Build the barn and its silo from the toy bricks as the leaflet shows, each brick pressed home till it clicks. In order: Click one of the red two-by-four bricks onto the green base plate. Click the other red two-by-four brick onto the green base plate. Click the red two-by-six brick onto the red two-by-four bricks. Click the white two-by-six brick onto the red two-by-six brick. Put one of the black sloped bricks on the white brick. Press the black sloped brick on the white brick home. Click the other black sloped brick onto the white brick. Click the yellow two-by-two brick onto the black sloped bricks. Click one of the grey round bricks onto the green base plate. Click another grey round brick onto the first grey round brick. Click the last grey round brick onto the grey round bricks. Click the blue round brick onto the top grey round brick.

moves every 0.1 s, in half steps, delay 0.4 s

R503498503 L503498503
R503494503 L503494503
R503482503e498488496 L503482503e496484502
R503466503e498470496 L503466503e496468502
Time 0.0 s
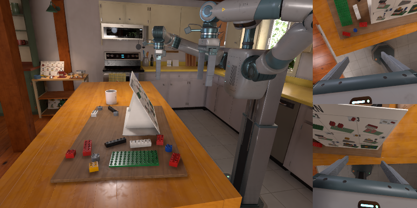C519 R505553542500600500498500600128e534497622 L553538445500600500497500600128e625472400

R503450503e498456496 L503450503e494452503
R503436503e500446494 L503436503e496444504
R503438503e500446494 L503436503e496442504
R503442503e500448494 L503440503e494444503
R503446503e498450496 L503446503e493446502
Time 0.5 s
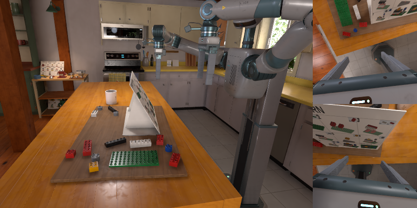C519 R505551542500600500498500600128e534495622 L553536445500600500497500600128e625470400

R501444501e498450496 L503444503e493446502
R501444501e498450496 L503446503e494446500
R503446503e498448496 L503444503e496444502
R503444503e500448497 L503444503e496444502
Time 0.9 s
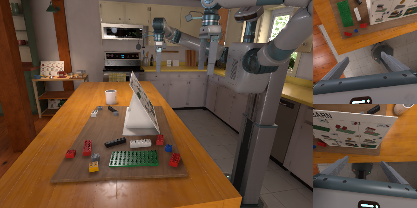C519 R505541543500600500498500600128e535486621 L553526445500600500497500600128e626461400

R503444503e500448497 L503444503e494444503
R503448503e498452496 L503448503e493448502
R503458503e497458497 L503458503e493452499
Re496472499 L503474503e491468498
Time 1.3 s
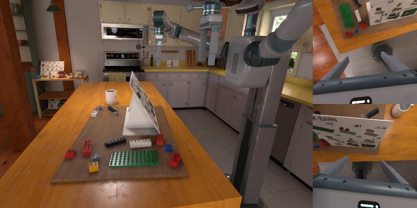C519 R505532542500600500497500600128e534477621 L553517445500600500497500600128e626452400

R503488503
hold
hold
hold
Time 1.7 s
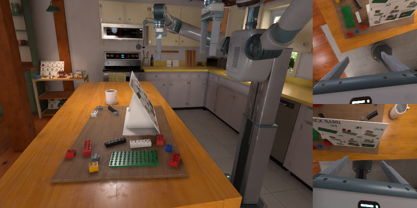C519 R505523542500600500498500600128e534468621 L553509445500600500497500600128e626443400

B502504502
L503496503 B506513505
B511524510
B516535514
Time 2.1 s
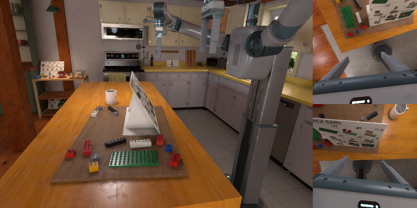C519 R505522542500600500498500600128e534466622 L553508445500600500497500600128e625441400

B521544518
B524551520
B525555522
B526558523
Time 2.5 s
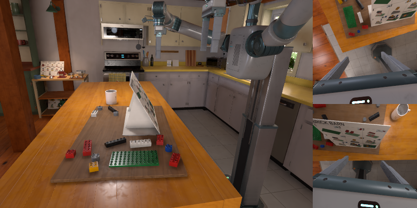C519 R503521537500600499496501600128e531466614 L553506440500600499496501600128e625441394

B526558524
B525556523
B523551521
B520545519
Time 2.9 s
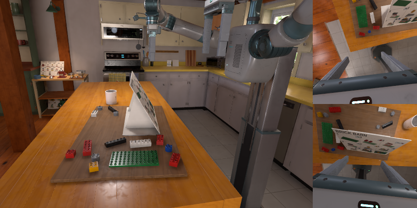C519 R494522504500600500490500600128e518466585 L549508410500600500490500599128e625441371

B517537516
B513527511
B508516506
hold
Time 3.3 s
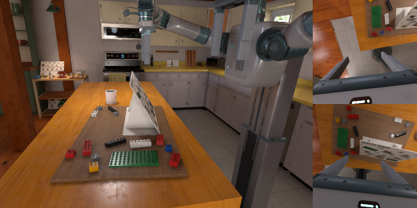C519 R488522468500600500483500599128e506466552 L550507378500600500483500599128e628441345

hold
hold
hold
hold
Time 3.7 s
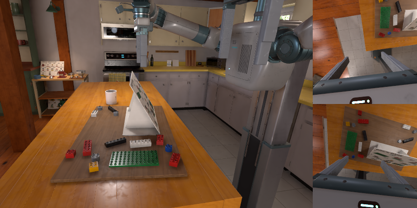C519 R486522449500600501480499598128e501466534 L550508362500600501480499598128e630441332

hold
hold
hold
hold
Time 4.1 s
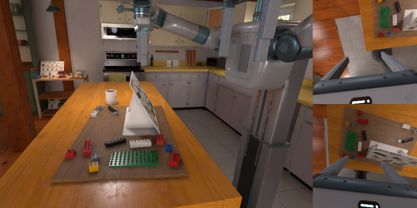C519 R486521452500600500480500598128e501466534 L551507364500600500480500598128e630441331

hold
hold
hold
hold
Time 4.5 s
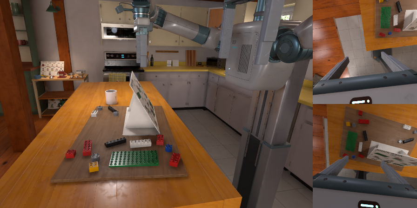C519 R486522449500600500480500598128e501466533 L550508362500600500479500598128e630441331

hold
L503498503
L506500500500498500500
L508504491501496501500
